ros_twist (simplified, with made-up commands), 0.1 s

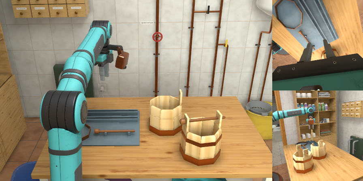R 753 -17 262, 0 0 -100, 96 -27 0, 35. Camera -487 -275 829, 89 8 -46, 8 -100 -2

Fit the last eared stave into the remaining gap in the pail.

twist: {linear: {x: 0.083, y: 0.272, z: -0.011}, angular: {x: -0.04, y: 0.01, z: 0.45}}
gripper: {position: 0.035}
